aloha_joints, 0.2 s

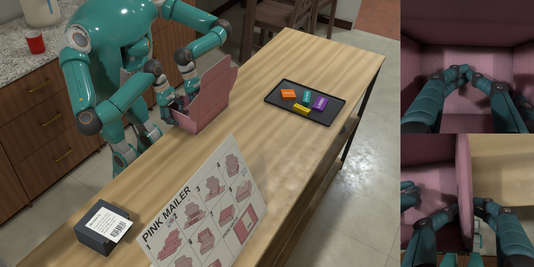R joints 66 48 -43 129 -126 101 -10, 442 -110 27, 34 11 -93, -2 -99 -12, 22, tips 0 -22 144, 12 16 146, -12 18 146. L joints 90 36 -68 111 -126 94 -1, 485 5 21, 41 -2 -91, -3 -100 1, 0, tips 0 4 144, 12 -4 146, -12 -4 143. Torso joints 434. Base. Camera 1178 -984 995, -43 60 -68, 81 58 0
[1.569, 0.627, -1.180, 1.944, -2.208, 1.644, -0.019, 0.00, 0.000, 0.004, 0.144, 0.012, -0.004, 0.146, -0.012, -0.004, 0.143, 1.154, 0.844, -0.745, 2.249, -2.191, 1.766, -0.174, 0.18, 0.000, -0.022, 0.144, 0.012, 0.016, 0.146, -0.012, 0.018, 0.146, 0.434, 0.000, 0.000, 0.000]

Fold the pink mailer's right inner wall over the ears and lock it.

[1.578, 0.630, -1.173, 1.952, -2.192, 1.652, -0.016, 0.00, 0.000, 0.003, 0.144, 0.012, -0.002, 0.146, -0.012, -0.005, 0.145, 1.152, 0.852, -0.746, 2.253, -2.186, 1.752, -0.198, 0.06, 0.000, -0.014, 0.142, 0.012, 0.005, 0.143, -0.012, 0.009, 0.144, 0.434, 0.000, 0.000, 0.000]
